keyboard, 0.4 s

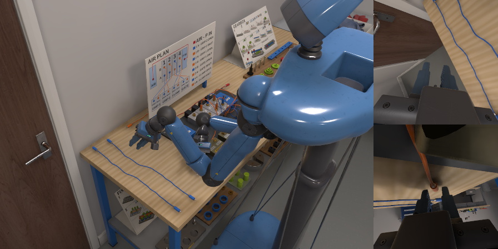R 74 1250 1113, -11 72 -69, 99 0 -16, 24. L -197 1048 1059, -60 79 10, 80 60 7, 24. Base. Camera 1279, 1 66 75, 100 -2 0

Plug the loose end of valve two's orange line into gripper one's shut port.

R> a1 f12 s4
